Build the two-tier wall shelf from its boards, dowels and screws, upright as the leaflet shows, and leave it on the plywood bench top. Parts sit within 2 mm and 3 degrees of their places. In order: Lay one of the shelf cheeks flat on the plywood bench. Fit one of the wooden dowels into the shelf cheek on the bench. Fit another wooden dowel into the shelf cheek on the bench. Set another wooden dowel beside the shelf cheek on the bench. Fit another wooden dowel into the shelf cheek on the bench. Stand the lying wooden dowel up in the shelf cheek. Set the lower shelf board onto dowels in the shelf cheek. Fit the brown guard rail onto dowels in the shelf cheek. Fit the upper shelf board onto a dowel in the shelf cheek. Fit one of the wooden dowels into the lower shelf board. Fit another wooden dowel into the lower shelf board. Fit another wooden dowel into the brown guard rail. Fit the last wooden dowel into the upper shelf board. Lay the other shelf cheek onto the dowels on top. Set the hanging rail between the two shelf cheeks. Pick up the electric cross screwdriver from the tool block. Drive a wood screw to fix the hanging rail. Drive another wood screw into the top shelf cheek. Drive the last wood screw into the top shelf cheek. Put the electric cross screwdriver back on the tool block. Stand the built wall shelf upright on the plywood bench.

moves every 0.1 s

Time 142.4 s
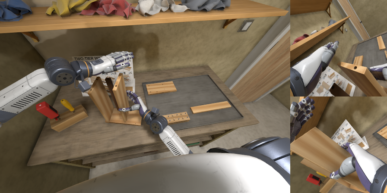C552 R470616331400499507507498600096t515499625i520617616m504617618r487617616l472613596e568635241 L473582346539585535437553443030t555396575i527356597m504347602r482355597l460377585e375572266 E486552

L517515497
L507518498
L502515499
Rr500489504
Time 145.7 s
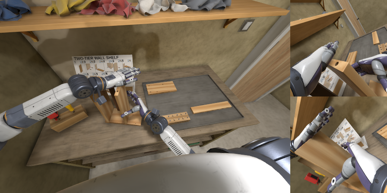C552 R471619330400500506506498600096t515470612i521624612m504625613r487625610l471618591e571635242 L477602345538587531435549441030t556396574i527356597m504347602r482355597l460377585e378580267 E486552

hold
L500502500t500499500
L499502502t501500500
L499500502t499499500
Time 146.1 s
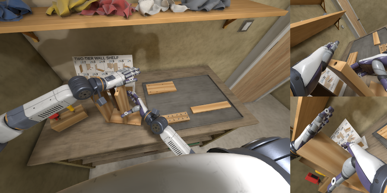C552 R471619330400500506506497600096t515470612i521624612m504625613r487625610l471618591e571635242 L477602345539586532436550442030t557397575i527356597m504347602r482355597l460377585e378581266 E486552

R500499500 L499499501t496498500
R500493500e501492500 L500494500t498499500e501497498
R500485500e501483500 L500485500e501488498
R500477500e499478500 L500477500t498499500e500479499
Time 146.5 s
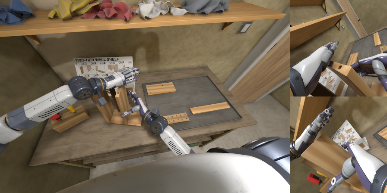C552 R471619330400500506506497600096t515470612i521624612m504625613r487625610l471618591e571636242 L477602345539586533436551442029t554396575i527356597m504347602r482355597l460377585e378583266 E486552

R500474500e497479499 L500473500t499500500e499476501
R500475500e497479499 L500475500e500477501
R500477500e499478500 L500476500t502501500e500478500
R500480500e501478500 L500480500e500479500
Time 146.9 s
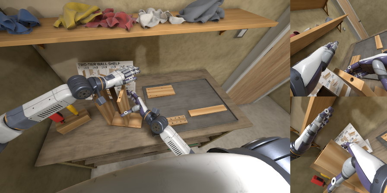C552 R471617331400500506506497600096t515470612i521624612m504625613r487625610l471618591e570636242 L477601346539586533436551443029t554396574i527356597m504347602r482355597l460377585e378582266 E486552

R500485500e504478502 L500485500e500481499
R500493500e504486502 L500493500t501500500
hold
hold
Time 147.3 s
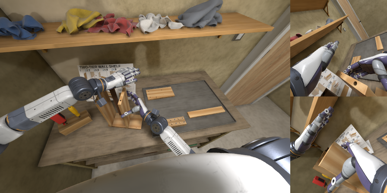C552 R471619331400500506506497600096t515470612i521624612m504625613r487625610l471618591e571635243 L477603346539586533436551443030t556396574i527356597m504347602r482355597l460377585e378582266 E486552

Lt501500500
hold
Lt499500500
R511500499 L494499500t497499500
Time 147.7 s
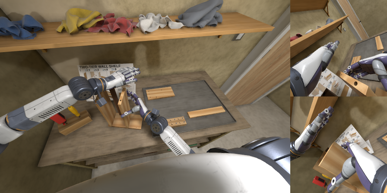C552 R471619330400500506506497600096t515470612i521624612m504625613r487625610l471618591e571635243 L477603345539586533436551443030t557397574i527356597m504347602r482355597l460377585e378582266 E486552

R527500498 L485499502
R539500497 L472498503500501500500t499499500
R542500497 L461497504t501500500
R532499498 L453495504501501499500
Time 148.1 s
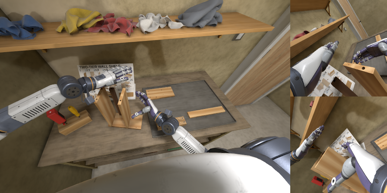C552 R486619329400500506506497600096t515470612i521624612m504625613r487625610l471618591e586630243 L464602347539586533435551443029t555396574i527356597m504347602r482355597l460377585e373576261 E486552

R515499499 L451496504501501499500t501500500
L451496505501502499500t502501500
L451496505
L452496505501502500500
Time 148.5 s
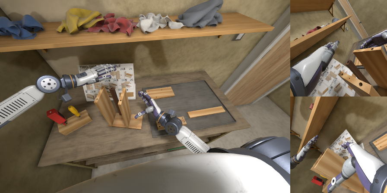C552 R488619329400500506506497600096t515470612i521624612m504625613r487625610l471618591e592628244 L444600348541585533435553445030t557397574i527356597m504347602r482355597l460377585e368575251 E486552

L453496504t499499500
L453496504500501500500
L452496505500501500500
L458497504501502500500
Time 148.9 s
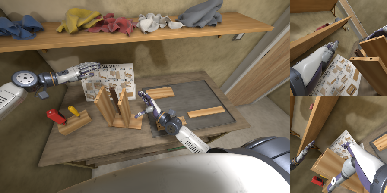C552 R488619329400500506506497600096t515470612i521624612m504625613r487625610l471619591e592628244 L424598350542584534434554447030t556396574i527356597m504347602r482355597l460377585e367577246 E486552

L468498503e498497496
L481499502
L492499501500500500500
hold
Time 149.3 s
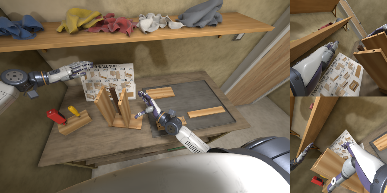C552 R488619329400500506506497600096t515470612i521624612m504625613r487625610l471619591e592628244 L418597351542584534434554448030t556396574i527356597m504347602r482355597l460377585e366576245 E486552

hold
hold
hold
Rt500502502i499497503m500491503r500497501
Rt503507506i497491507m500460503r499478506l500492507
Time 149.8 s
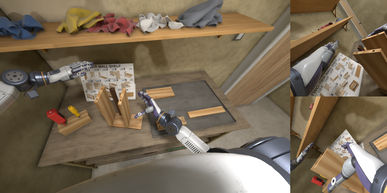C552 R488619329400500506506497600096t515471613i520623614m504618615r487622611l471619591e592628244 L418597351542584534434554448030t556396574i527356597m504347602r482355597l460377585e366576245 E486552

Rt500513509i495486510m501430483r500433494l504457515
Rt500514508i495485508m502435462r502424468l507427495
Rt500511505i497490505m500463465r503446453l506434465
Rt499506502m500490480r502482464l502466456
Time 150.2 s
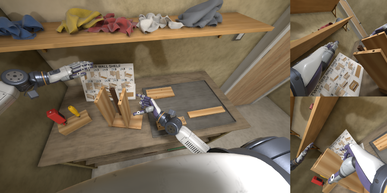C552 R488619329400500506506497600075t516486622i515607623m506545581r489541576l477540578e592628244 L418597351542584534434554448030t556396574i527356597m504347602r482355597l460377585e366576245 E486552

Rm501497491r501497485l502493473
hold
R500500500500500499500t500513502i500493502r500499498l501501496
R501501501500499496500t501517500i500488502
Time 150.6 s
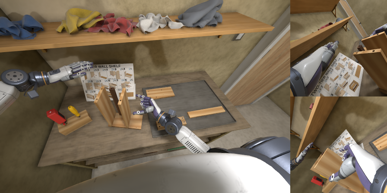C552 R488619329400501506506497600063t515494624i515602625m506544575r490540567l479539560e592628244 L418597351542584534434554448030t556396574i527356597m504347602r482355597l460377585e366576245 E486552

R501501502500497492500t501516496i500487501
R502500504500495487500t500512490i500488495r500500499
R503500505500495484500t501512484i500489489
R504501505500494482500t501511487i501488483
